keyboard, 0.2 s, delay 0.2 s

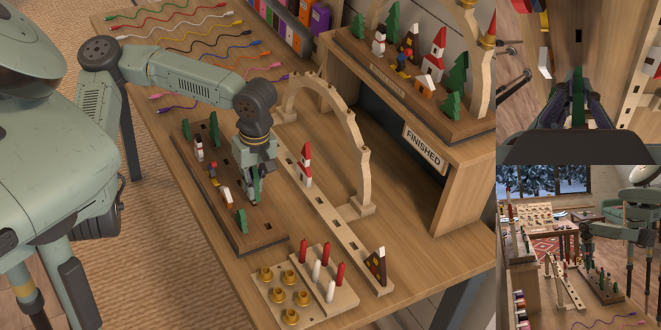R 18 916 891, 0 100 0, 90 0 43, 11. Base. Camera 1004, 0 69 72, 100 -1 0

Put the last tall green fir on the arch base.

> f5 x11
